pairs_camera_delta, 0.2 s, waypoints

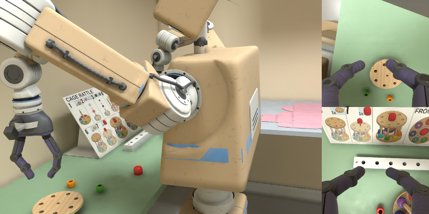R -94 -14 1297, -41 82 41, 39 -25 89, 32, tips 0 -25 146, 0 24 146. L -281 153 680, 7 97 24, -100 6 6, 32, tips 0 25 146, 0 -24 146. Base. Camera 495, -7 -97 -24

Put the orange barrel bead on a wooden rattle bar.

R: position x=-4 y=+4 z=-6 rotation rx=+0.0 ry=-0.7 rz=-0.2 grip=+3 thumb thumb_x=+0 thumb_y=-3 thumb_z=+0 index index_x=+0 index_y=+3 index_z=+0 | L: position x=+0 y=+1 z=-1 grip=+1 index index_x=+0 index_y=+0 index_z=+0 | base forward=+0 left=+0 turn_left=+0.0
